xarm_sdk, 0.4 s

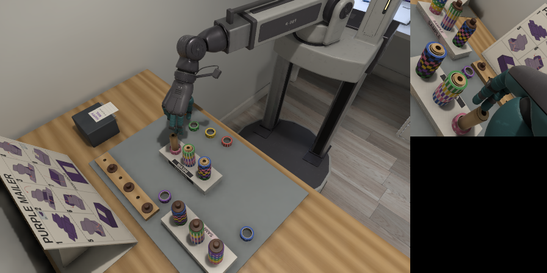R 660 -133 142, -1 0 -100, 97 26 -1, 53, tips 15 13 122, 23 81 123, 6 81 123, -8 30 75, -18 32 67. Base. Camera 1087 303 805, -49 -41 -77, -62 78 -1
arm.set_servo_cartesian([660.1, -132.9, 142.2, -179.6, 0.2, 104.9])
arm.set_gripper_position(480)
arm.move_thumb(15.4, 13.4, 121.9)
arm.move_index(23.5, 80.8, 122.6)
arm.move_middle(6.3, 81.0, 122.6)
arm.move_ring(-8.4, 29.8, 74.8)
arm.move_little(-18.1, 31.6, 67.5)
base.move(0.0, 0.0, 0.0)

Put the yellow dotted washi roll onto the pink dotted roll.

arm.set_servo_cartesian([568.4, -110.5, 86.8, -179.6, -0.2, 135.5])
arm.set_gripper_position(482)
arm.move_thumb(15.4, 12.7, 121.9)
arm.move_index(23.4, 80.9, 122.5)
arm.move_middle(6.3, 81.1, 122.5)
arm.move_ring(-8.4, 31.0, 78.3)
arm.move_little(-18.2, 32.0, 70.7)
base.move(-0.1, 0.1, 0.0)
